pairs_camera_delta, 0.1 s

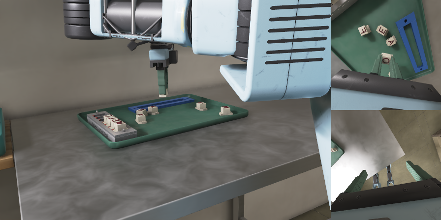R 507 -244 773, 5 96 26, 100 -7 5, 110. L -5 -62 920, 5 96 27, 20 -27 94, 21. Base. Camera 263, -5 -96 -26

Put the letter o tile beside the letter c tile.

R: position x=+0 y=+0 z=+0 | L: position x=-43 y=+11 z=-28 rotation rx=+0.8 ry=+13.0 rz=+3.5 grip=-21 | base forward=+0 left=+0 turn_left=+0.0
